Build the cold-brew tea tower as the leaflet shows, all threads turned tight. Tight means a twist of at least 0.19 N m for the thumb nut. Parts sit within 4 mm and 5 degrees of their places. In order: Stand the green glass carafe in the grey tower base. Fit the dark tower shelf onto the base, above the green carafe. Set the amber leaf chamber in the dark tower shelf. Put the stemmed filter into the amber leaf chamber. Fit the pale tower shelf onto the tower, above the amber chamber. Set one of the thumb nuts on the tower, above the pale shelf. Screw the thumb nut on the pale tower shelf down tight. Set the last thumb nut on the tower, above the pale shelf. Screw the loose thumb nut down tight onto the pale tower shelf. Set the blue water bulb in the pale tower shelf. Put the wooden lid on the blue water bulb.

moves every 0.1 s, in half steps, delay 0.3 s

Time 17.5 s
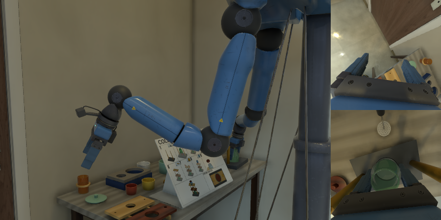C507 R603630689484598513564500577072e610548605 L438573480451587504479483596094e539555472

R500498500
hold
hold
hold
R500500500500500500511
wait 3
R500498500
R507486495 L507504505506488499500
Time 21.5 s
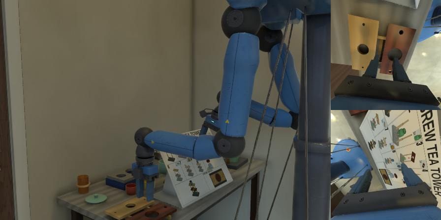C507 R547585574467594507436472572083e643551559 L482620515500600500577500436039e551557474

hold
hold
hold
L500518500
L502536500
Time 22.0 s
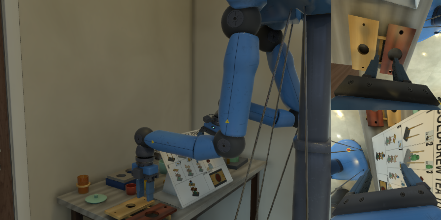C507 R543588563458591500424465555083e646550566 L482620515500600500577500436039e551557474

L502548500
L500554502
L500546502
L500532500
L500516500
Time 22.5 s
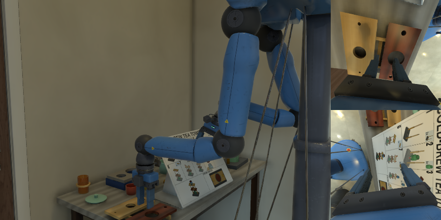C507 R543588563458591499424465556083e646550566 L483629515500600500577500436039e551557474

hold
hold
L500498498500500500470
hold
L500500500
hold
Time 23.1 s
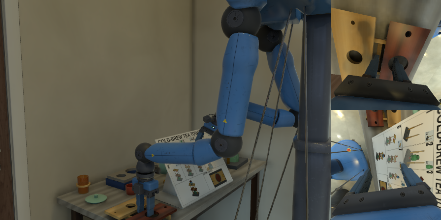C507 R543588563458591499424465556083e646550566 L483634515500600500577500436039e549557475

hold
hold
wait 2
L500480500
L496460501
L484442512500494500500
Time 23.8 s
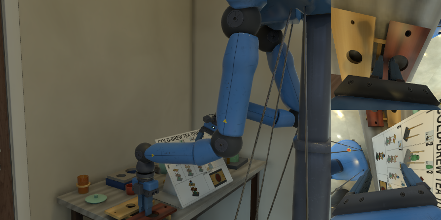C507 R543588563458591499424465556083e646550566 L483634515500600500577500436018e549557475

L466428526500488498500
L444426543500484498500
L426434559500482500500
L419444568500478500500
L420450576500476500500
